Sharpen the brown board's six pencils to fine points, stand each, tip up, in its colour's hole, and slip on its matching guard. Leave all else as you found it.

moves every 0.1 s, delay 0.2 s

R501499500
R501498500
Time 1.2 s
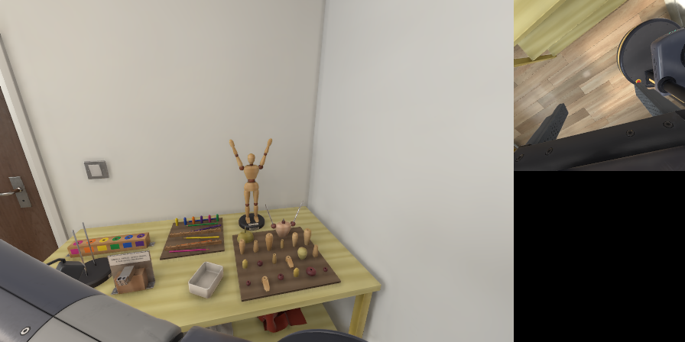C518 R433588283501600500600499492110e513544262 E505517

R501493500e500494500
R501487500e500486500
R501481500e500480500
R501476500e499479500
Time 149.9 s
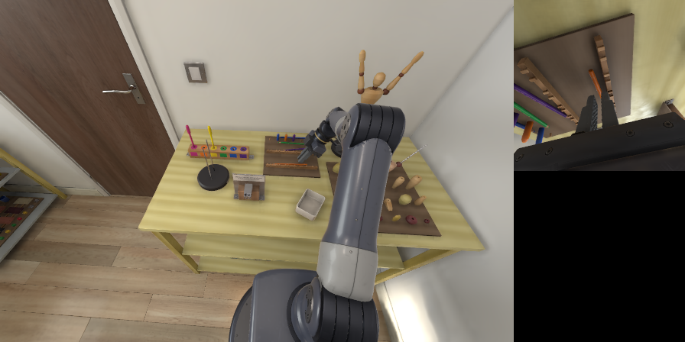C550 R549654393455589496498494400009e557559325 E504550

R500505499
R500505499
R500505499
R501505498
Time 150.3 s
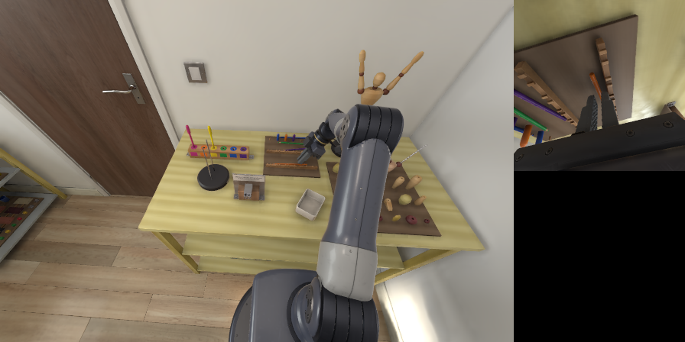C550 R548657394455589496498494400009e557561326 E504550

R501504499
R500504499
R500504499
hold
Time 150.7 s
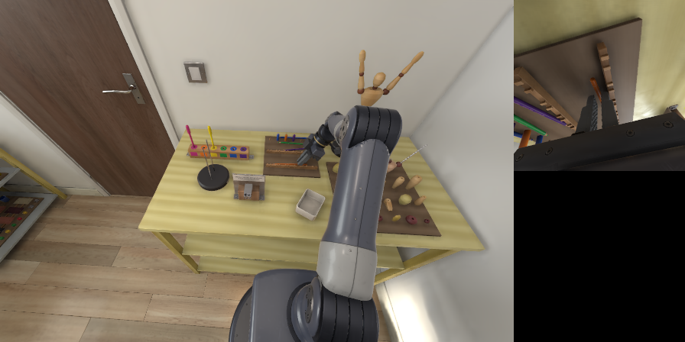C550 R549659393455589496498494400009e557562327 E504550

R500500499
hold
hold
hold
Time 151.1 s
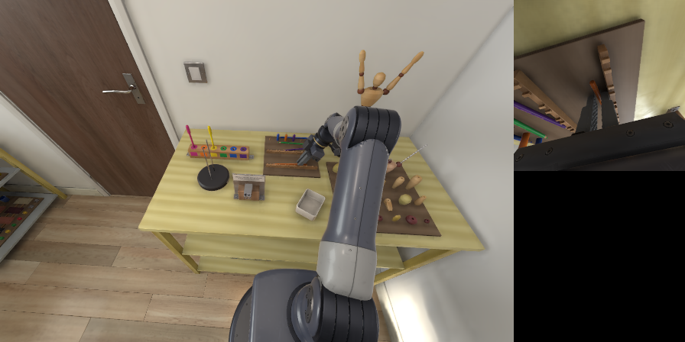C550 R549660393455589496498494400009e557562327 E504550

R500499499500500500490
hold
hold
hold
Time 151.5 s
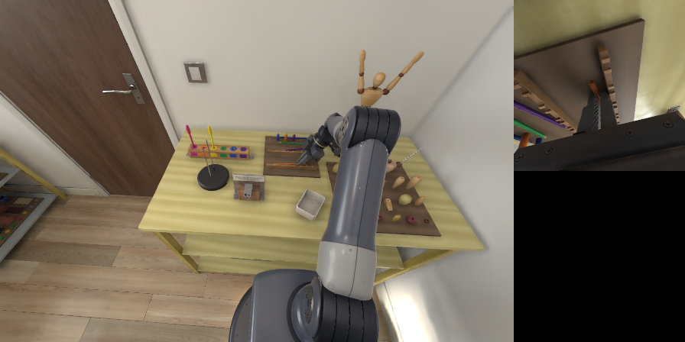C550 R549660393455589496498494400006e557562327 E504550

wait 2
R500495499
R500489500
R500479500
R499470499501498501500
R491462491505490503500
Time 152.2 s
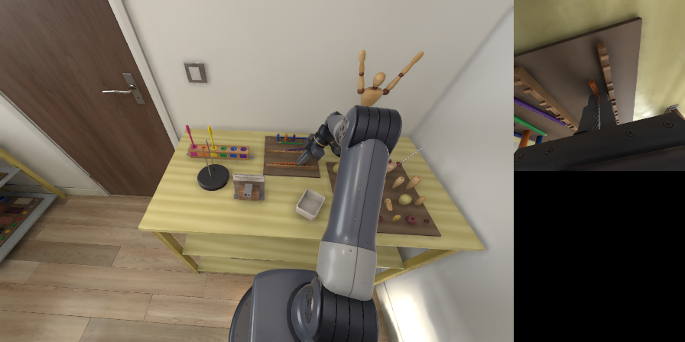C550 R548657393455589496498494400006e557560326 E504550

R483457483509480505500
R477458477515467508500
R476463474521458511500
R475466474524455514500
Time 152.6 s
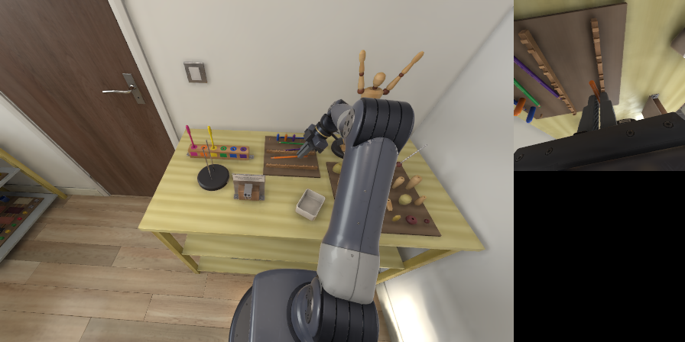C550 R543640389451587495520505402006e554550318 E504550

R475467474526454515500
R475470474528455515500
R475471474530457516500
R475471473531458517500
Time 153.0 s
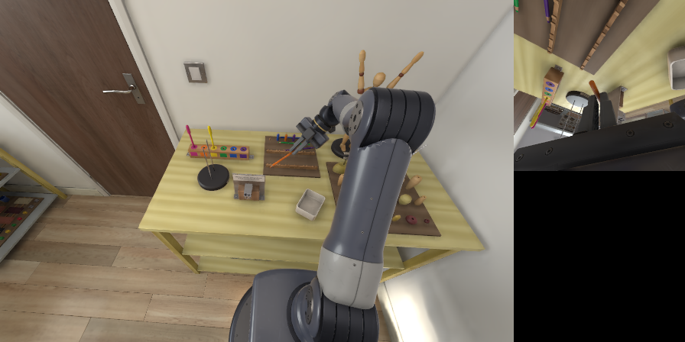C550 R532626378440579489569545444006e551542309 E504550

R475471473533459518500
R475472473534461518500
R474473472535462519500
R473474472536464519500
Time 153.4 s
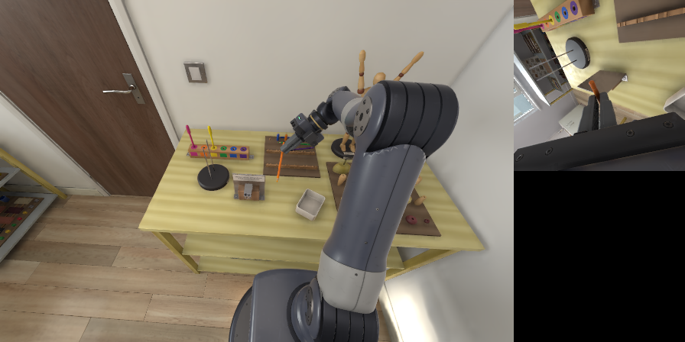C550 R519612365428567483562573528006e547536301 E504550

R474475472537466520500
R474477471539468521500
R472480469540469521500
R469488466538472520500
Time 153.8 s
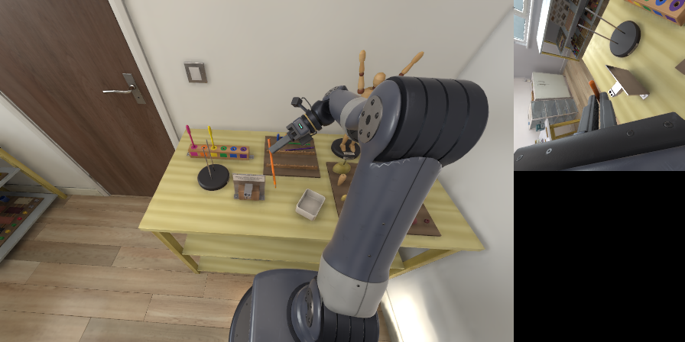C550 R509602355421557479518556581006e544531292 E504550

R469499466533477518500
R478515476522486512500
R490528489510494505500
R498524497503498502500
